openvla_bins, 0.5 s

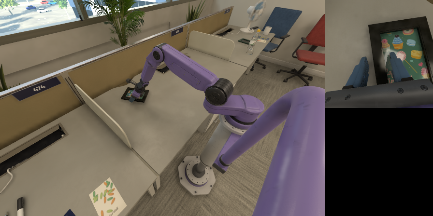R -228 -77 937, -53 41 74, 20 -79 58, 47. Camera 674, 0 -67 -75

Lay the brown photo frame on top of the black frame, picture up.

149 82 94 129 142 145 127
